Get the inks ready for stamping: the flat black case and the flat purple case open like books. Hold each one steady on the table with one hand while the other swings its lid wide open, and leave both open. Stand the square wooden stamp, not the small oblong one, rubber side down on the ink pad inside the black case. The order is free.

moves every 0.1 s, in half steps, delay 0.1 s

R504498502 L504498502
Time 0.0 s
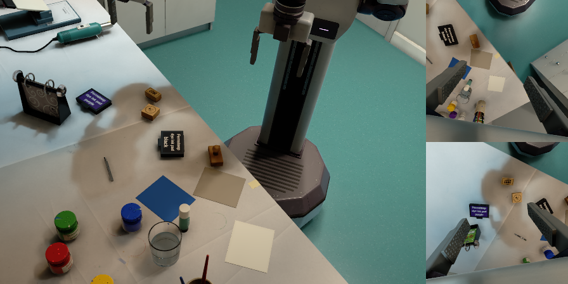C547 R455680530500600500594500467104e478595587 L552657461500600500594500467104e608581506

R504502502 L504502502
R504510502e498514495 L504512502e495518497
R502524501e498528495 L504526502e495532497
R502540501e498542495 L502540501e495546497
R502550501e496550496 L502550501e496550496
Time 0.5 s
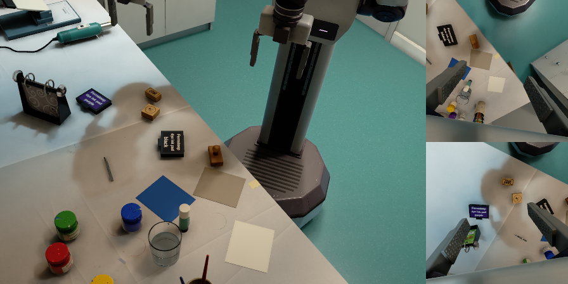C547 R455682530500600500594500467104e478597587 L552660461500600500594500467104e608583506

R504556502e496554496 L502556501e496552496
R504552502e497552496 L504552502e496552496
R504546502e500548496 L504546502e496550498
R504544502e500548496 L505546503e496552498
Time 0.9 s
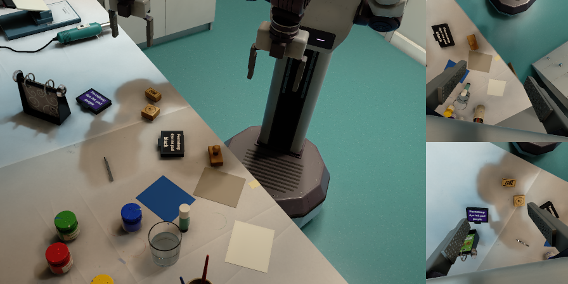C547 R455692530500600500594500467104e477606587 L552670461500600500594500467104e608592505

R502544501e500550496 L504546502e495552497
R502546501e498550495 L504548502e495552497
R502544501e500548496 L502544501e494550499
R504544502e500546496 L504544502e496550500
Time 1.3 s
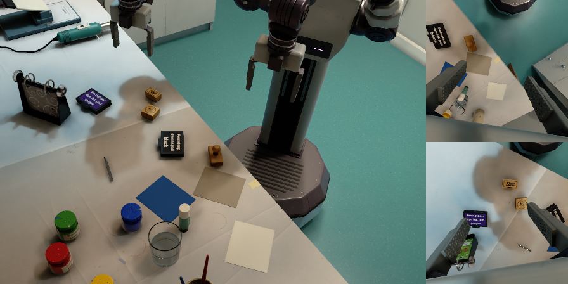C547 R455701530500600500594500467104e477615587 L552679461500600500594500467104e608601505

R504544502e500548496 L504544502e496550498
R504544502e500548496 L503546504e495552497
R502544501e498550495 L502546501e495552497
R502544501e500548496 L502544501e494550499
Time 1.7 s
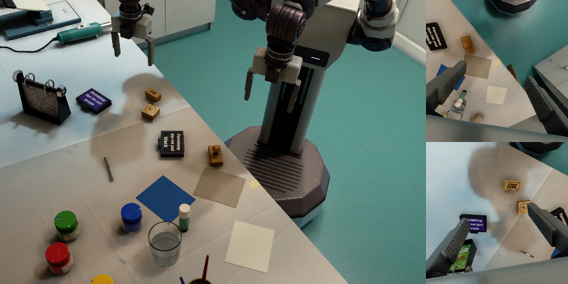C547 R455710530500600500594500467104e477624587 L552687461500600500594500467104e609610505

R502544501e500548496 L504544502e496550500
R504536502e504542496 L504536502e495550502
R504522502e504532496 L504526502e495540502
hold
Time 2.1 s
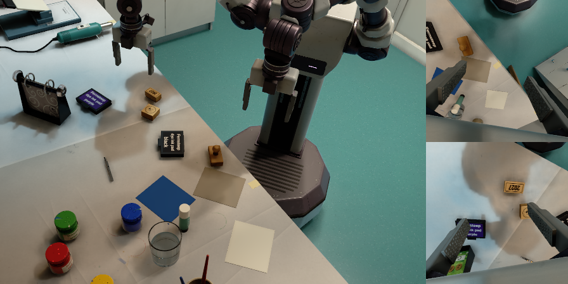C547 R455718530500600500594500467104e478633587 L552696461500600500594500467104e608618505

R502502501
hold
hold
hold
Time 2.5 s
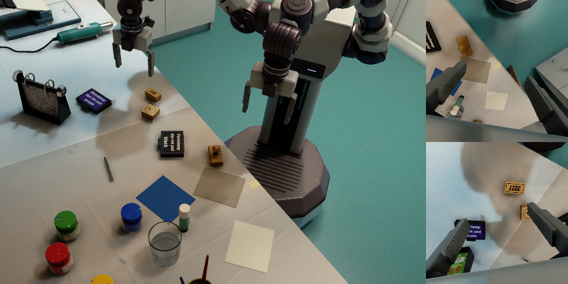C547 R455720530500600500594500467104e478635587 L552697461500600500594500467104e608621506

R502500501500500500460 L501500503499498502478
R493502496499502502460 L494504504500494504500
R478510489496506503460 L482510505501486507500
R455520478493510505460 L462522508505474513500
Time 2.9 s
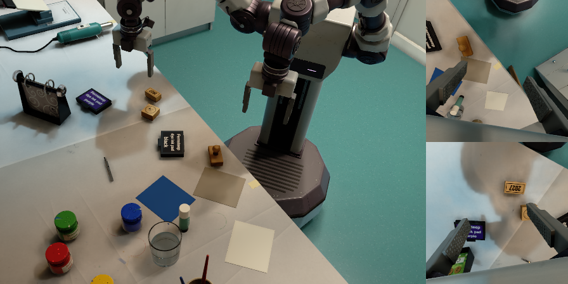C547 R455720530500600500594500466097e478635586 L551697461499600500595501468098e609621505

R433532469490516506460 L446532511506460519500
R411542458487520509467 L428542516510448525500
R397548451484524510500 L416546517512440530500
R390550448483524512500 L408550519517434533500
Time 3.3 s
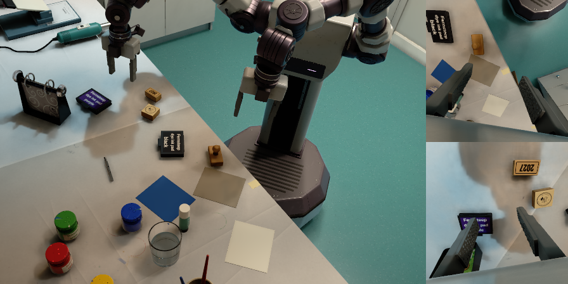C547 R444726525496600495591501458062e474639582 L542703463489599502599512490082e609624499

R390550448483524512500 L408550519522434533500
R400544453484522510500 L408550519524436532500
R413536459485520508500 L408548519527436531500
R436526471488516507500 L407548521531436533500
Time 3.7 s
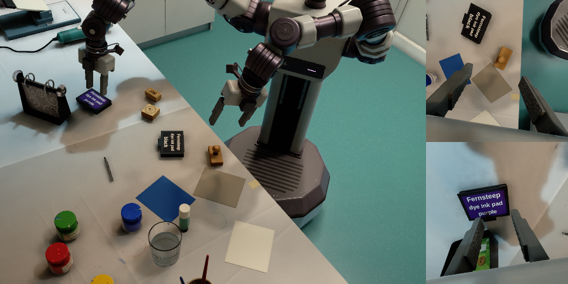C547 R423735515489598486583501445047e469648573 L524712466467594505590529533082e610635486

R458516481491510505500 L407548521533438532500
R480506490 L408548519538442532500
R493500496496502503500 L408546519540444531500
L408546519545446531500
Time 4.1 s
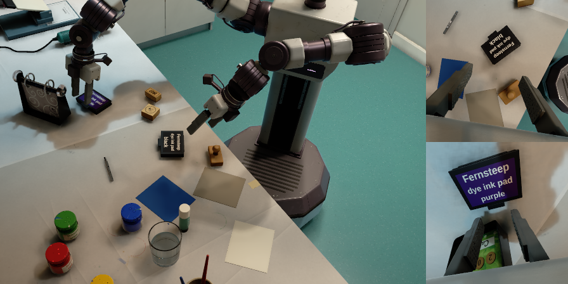C547 R413739510486597482579500438047e467654569 L504723470445583507558532575082e606653475

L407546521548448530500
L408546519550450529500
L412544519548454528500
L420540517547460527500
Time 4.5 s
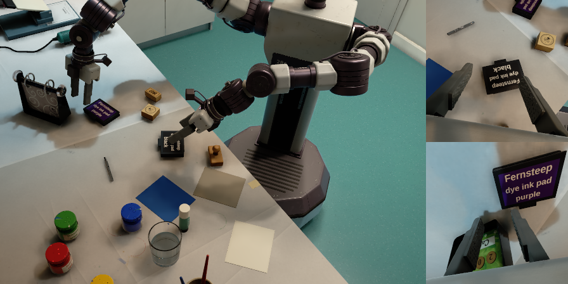C547 R413740510485597481579500438047e467654569 L489730472430571510529515595082e602668471

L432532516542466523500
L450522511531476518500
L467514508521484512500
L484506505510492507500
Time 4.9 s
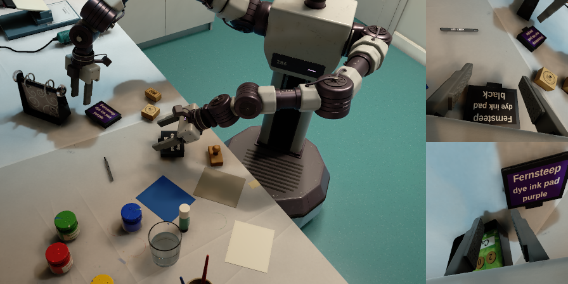C547 R413740510485597481579500438047e467654570 L476737475419557510505490599082e597685471

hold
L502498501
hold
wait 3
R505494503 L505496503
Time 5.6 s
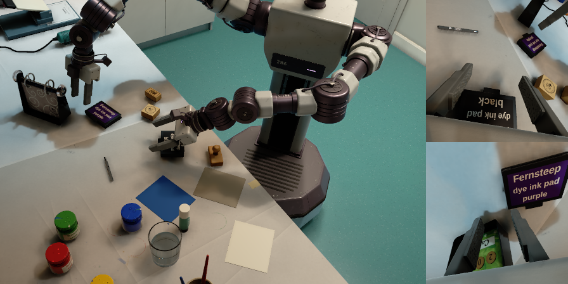C547 R413740510485597481579500438047e467654569 L473738475417555509502486599082e596688471

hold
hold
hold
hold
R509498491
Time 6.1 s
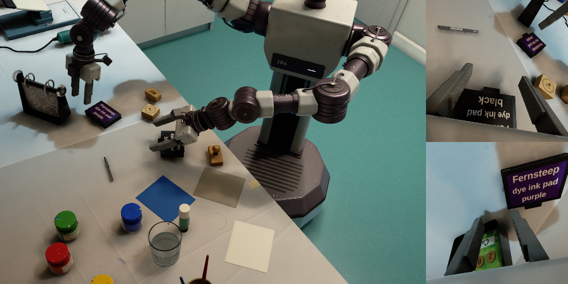C547 R414739510485597481579500438047e467653570 L474738475417555509502486599082e596688471

R516498481
R528496465500502500500 L504496502
R536496455
R542496447500504500500 L502496501
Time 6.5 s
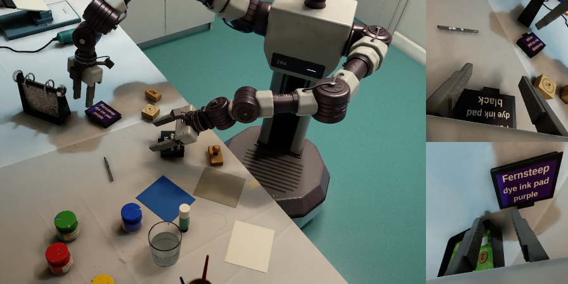C547 R417739506485597481578500438047e467653568 L474738475417555509502486599082e596688471

R542496447
R533496456
R524496469
R514498485
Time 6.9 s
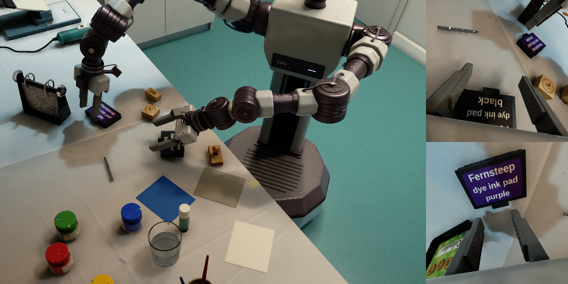C547 R424739496484597482577500436047e469652560 L474738475417555509502486599082e596688471

L503496504
hold
hold
hold
R502504501500502500500
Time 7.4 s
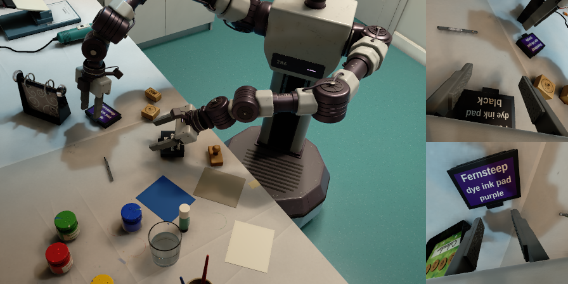C547 R424739495484597481577500436047e469652560 L474738476417555509502486599082e596688471

R500514500
R499526497
R499532497
R501532498
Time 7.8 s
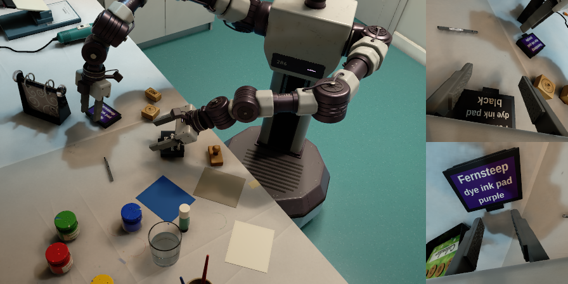C547 R424742495484597482577500436047e469653559 L474738476417555509502486599082e596688471

R502526501
R503516504
R504508504
hold
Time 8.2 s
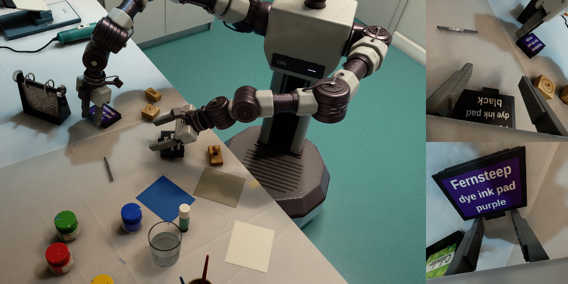C547 R424748495484597482577500436047e468656558 L474738476417555509502486599082e596688471

hold
hold
R502496501500500500476
hold
hold
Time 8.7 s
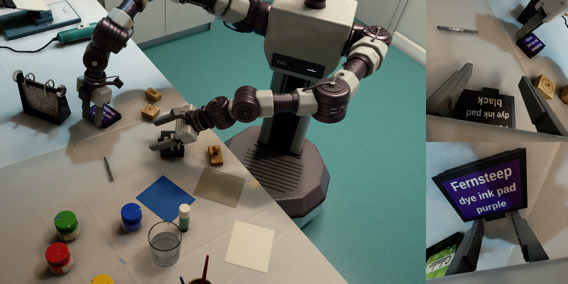C547 R424748495484597482577500436045e468656558 L474738476417555509502486599082e596688471

hold
hold
hold
hold
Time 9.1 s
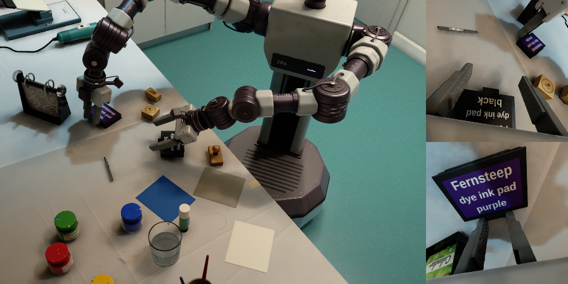C547 R424748495484597482577500436031e468656558 L474738476417555509502486599082e596688471

R504498502500500500490
hold
hold
hold
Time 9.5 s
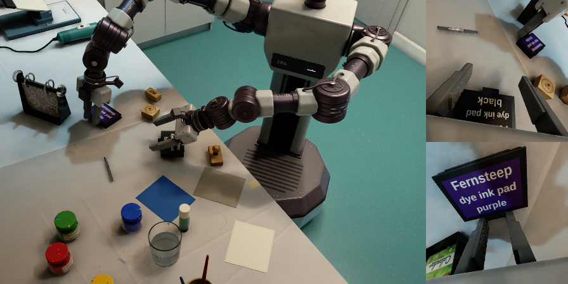C547 R424748495485597482577500436030e468656558 L474738476417555509502486599082e596688471

hold
R505492498500498500500
R510486494500494500500
R523478480499488502500
R537474465500480500500
R556476445500468500500
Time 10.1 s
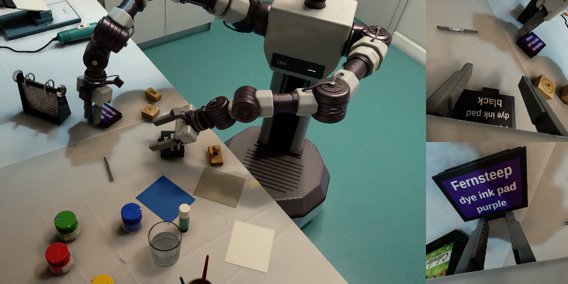C547 R425746493485597481579500439030e468655558 L474738476417555509502486599082e596688471

R568480431500460500500
R578488423500454500500
R582494420500452500500
R583500423500452500500
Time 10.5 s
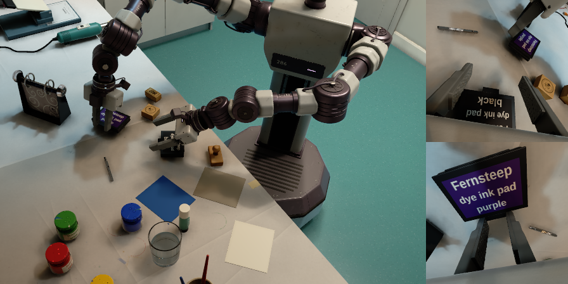C547 R438743479490597478592500462030e473652548 L474738476417555509502486599082e596688471

R580504428498454499500
R570510439498460499500
R558514450498468499500 L502500501
R537516469500480500500 L493506501
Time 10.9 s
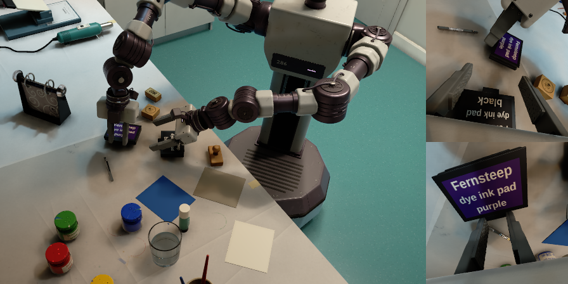C547 R451744467497597476599500487030e477652541 L474738476417555509502486599082e596688471

R522514482500488500500 L484514501
R510510494 L472524502501500503500
R504506500 L465528503
L468526502
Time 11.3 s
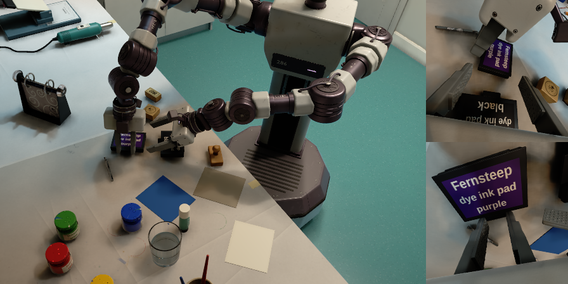C547 R456747463499597476600500497030e478653537 L471740475417554510502486599082e593690473

L475516501
L486508502
L493504501500500500480
hold
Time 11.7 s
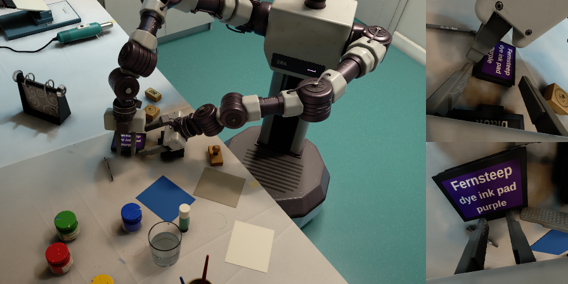C547 R456748463499597476600500497030e478654537 L465744475416554510502486599082e587694477

L502500501
hold
hold
hold
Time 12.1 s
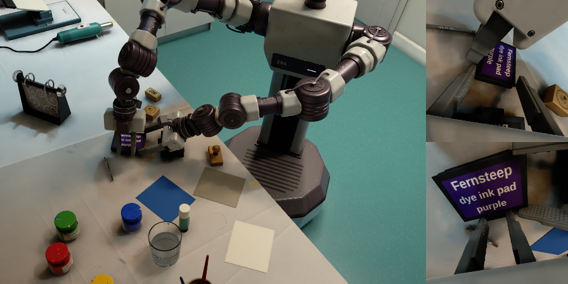C547 R456748463499597476600500497030e478654537 L464745475416554510503485599070e587694478

hold
L502498501499500502490
hold
hold
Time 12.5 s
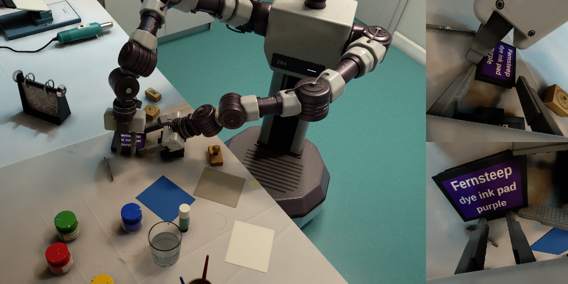C547 R456748463499597476600500497030e478654537 L464745475416554510503485599069e587694478

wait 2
L504504502498500499500
R504496502 L504508502
R504490502499500497500 L504512502499500497500
R504486502500500496500 L504514502
R504480504501500494500
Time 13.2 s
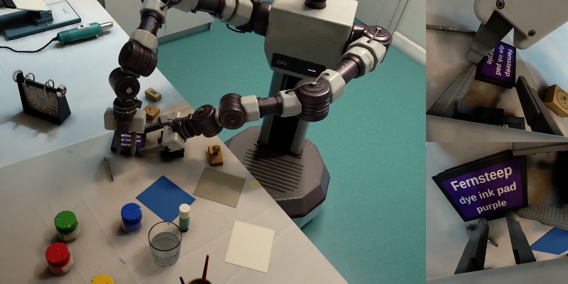C547 R456748463499597475600500497030e478654537 L464745476416553510503486599069e586694478

R504472504
R505462507 L504514500
R505458512502500496500 L504512500498498495500
R505454521505500498500 L504510500496498496500
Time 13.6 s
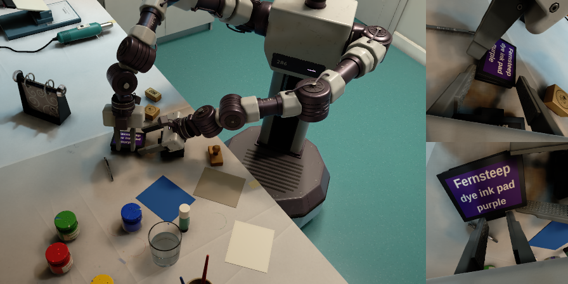C547 R456743464501597475600498497031e478652538 L464745476416553511503485599070e587695478

R504450529507500499500 L503508499
R503448539508502502500 L504508497
R501452547507502504500 L504508497497496496500
R500460554509502504500e502476528
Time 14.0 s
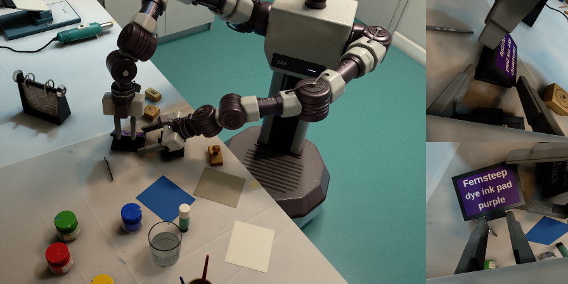C547 R456735468502597478600498498031e479647542 L464745476416553511505486599072e587694478

R501470556
R501480547508504502500 L504506496499496497500
R500488536
R501494521506502501500
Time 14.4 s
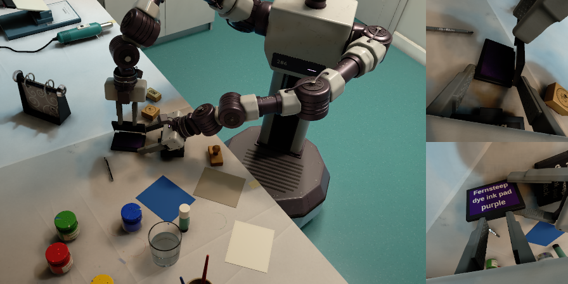C547 R457730477500598480600500498030e479643549 L464745476416554510504488599073e586694478

R501498512
hold
hold
R503500504 L504504496501498498530
R505500503500500500500 L508500497503500499500
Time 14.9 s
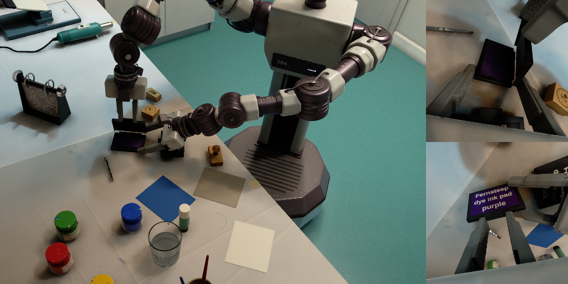C547 R457729478500598482600500497030e479642550 L464745476416554510504488599073e586694478

L513488502503508499500
L518472513504518500500
L521468521504526502500
L522476529502530501500
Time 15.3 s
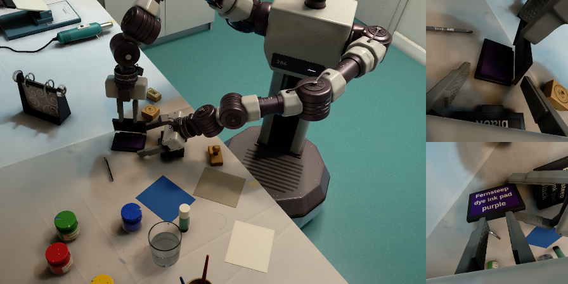C547 R457730478500598482600499497030e479642550 L466743477417554515509487599095e587693477

L514490525502526501500
L510498516500516500500
L505508509500508500500
R502498501499500502506 L504512504
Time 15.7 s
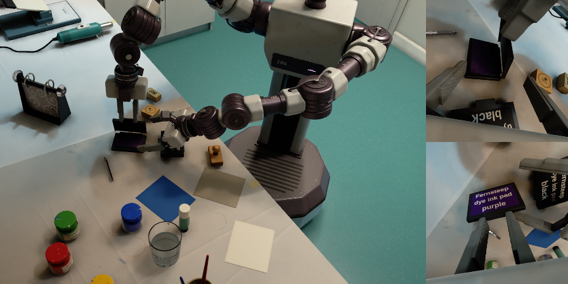C547 R457730478500598482600499497030e479642550 L468741480420553528525486596103e587691477

R501498507495500502500
R502496514487500500500
R502496528476500499500
R502496537468500502500 L503504504
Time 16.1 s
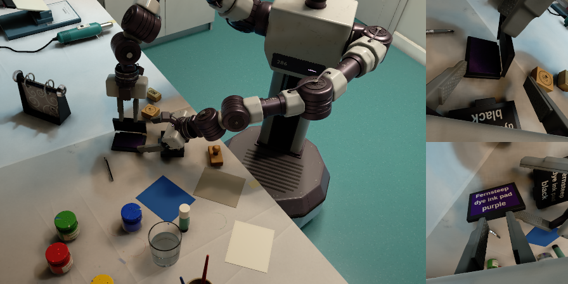C547 R457729479500598478600500497031e477642554 L468742481420553529526487596103e587692477

R504498542462500501500
R504502542460500500500
R504508542460500500500
R505512540462500501500
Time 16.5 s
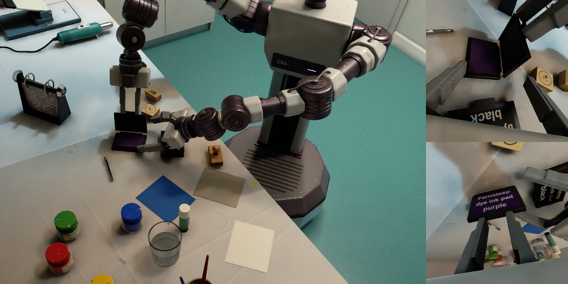C547 R457729486498590456600500497031e468650578 L468742481420553529526487596103e587692477

R506514534465500498500
R501514530470500498500e475666583
R505514522474500498500e482714551 Le493502505
R507516517474498498500e498752513
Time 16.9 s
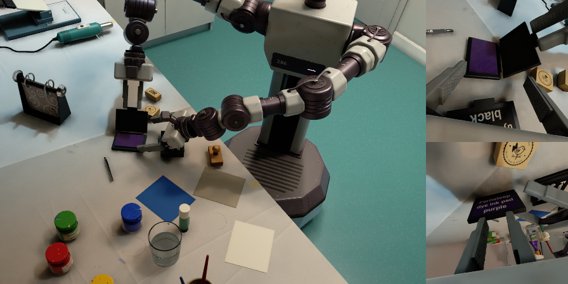C547 R457731493498576436600500497031e461674600 L468742481420553529526487596103e587692477

R512518512474498498500e520732487
R506522519476498499500e537680502
R505522518479500501500e539618515
R501518516485500499500e531572522 L503504504
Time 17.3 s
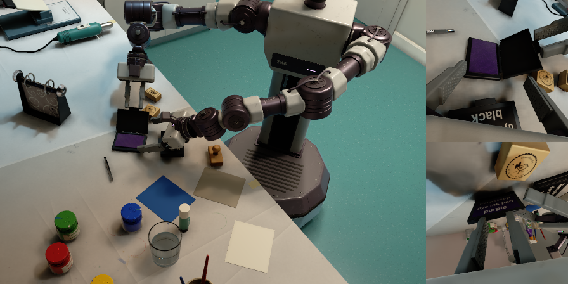C547 R458734496498562422600500498031e465721602 L468742481420553528526487596103e588692477

Re519536516
R500506504
R502502501501500498500
hold
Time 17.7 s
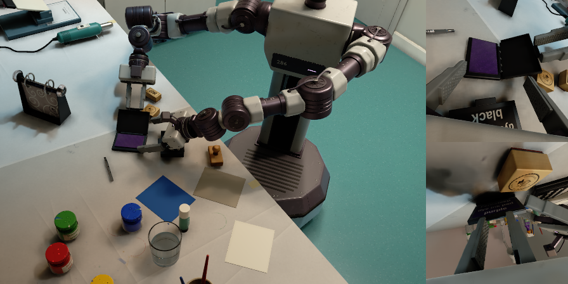C547 R458736497498558418600500497031e468726604 L468742481420553529526487596103e588692477

R502500501
hold
L504498504
L507490504
L519474503
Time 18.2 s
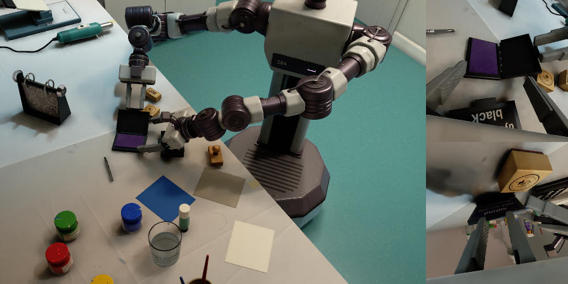C547 R458736497498558418600500497031e468726604 L469742481420553529526487596103e588692477

R502500501 L531452500
R498498504 L540444500
R493498505500502500500e500492509 L538450499
R481496511500506500500e500486518 L526468502
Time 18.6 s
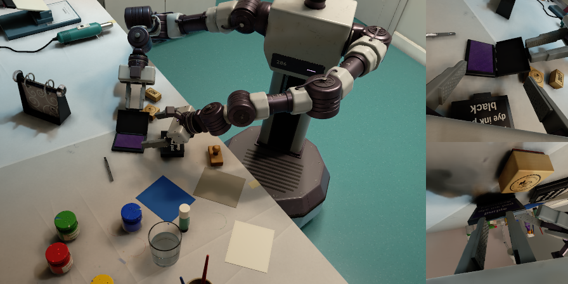C547 R457736497498558419600500497031e468726604 L473735481421553529526486596103e593687473

R471496514500512500500e501482525 L513482500
R458496522500516500500e502480528
R448496528499518502500e505486527
R444498537499520502500e508496524
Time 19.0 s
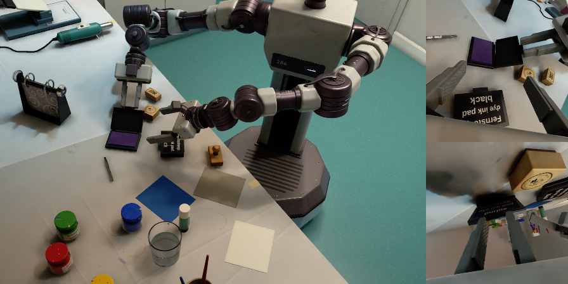C547 R452736500493558419600499491031e468723608 L476731480421554529526486596103e596684471

R446498542500522500500e511500528
R453498550500524500500e514496536
R461496557500524500500e516498539
R471498564500522500500e521498544
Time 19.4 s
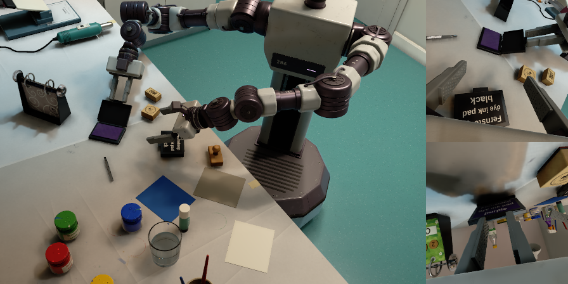C547 R442736507483558420598499478031e470723614 L476732480421554529526486596103e596684471

R478498567500522500500e526500551
R487498567502520501500e528494556
R493498568501520503500e530496553
R499496562500516500500e530496548
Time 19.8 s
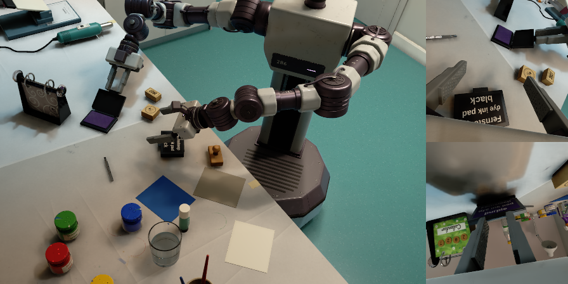C547 R437736519471558424594500465031e475722623 L476732480421554529526486596103e596684471

R503498553500514500500e526500537
R503496539500510500500e519500525
R503498530500508500500
R503498517
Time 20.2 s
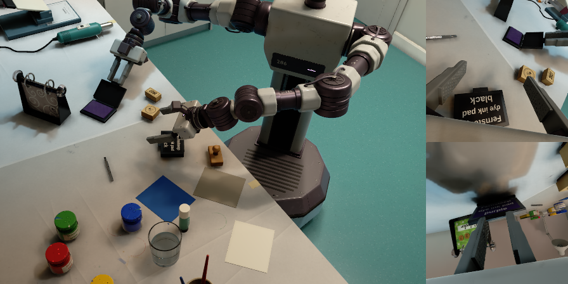C547 R437736529464558427590500456031e480722631 L476732480421554529526486596103e596684471

R503498508
hold
hold
R502498501500500500512 L504498502500498500460
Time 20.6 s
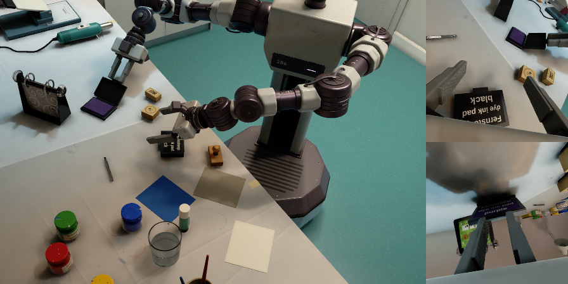C547 R437736531463558427589500454031e481723632 L476732480421554529526486596103e596684471

L505502498497494496460
L509506495494490490460
L512512490490480484460
R503494504 L516514486486472480460
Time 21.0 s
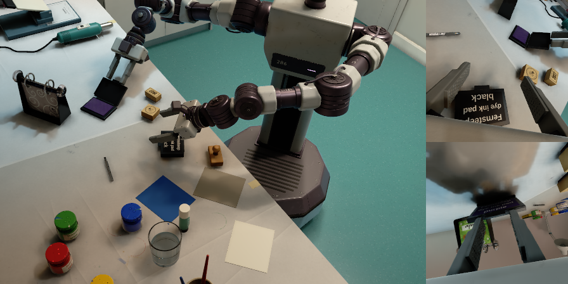C547 R437736531463558428589500454043e481723632 L477733480422557524521487597086e596683471

R505490507 L520518483483468476465
R508482511499500502500 L521518484483468476500
R513474511502494505500e499480511 L518516486486474480500
R519466507505488512539e497468514 L513510491489480486500
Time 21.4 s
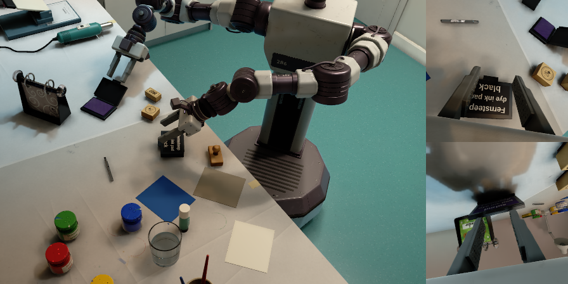C547 R437734533463558427589501455043e481722633 L480737476429571501498497600047e593675475

R528460498512476521500e489460508 L510502494493488492500
R535460488517464533500 L505500498
R541466476523452545500
R543472468524444552500
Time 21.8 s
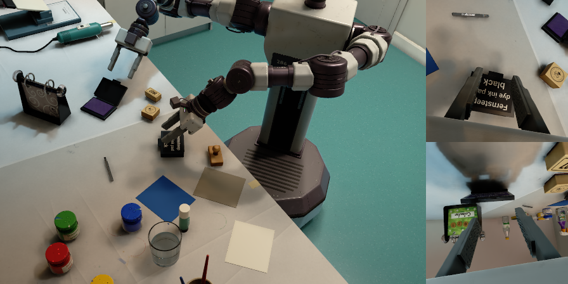C547 R442728532466558426594517471066e480717634 L481737475432573495493500600047e591673477

R545480464524440554500
R545482462524438556500
R547486463523438558500
R547490463520436559500
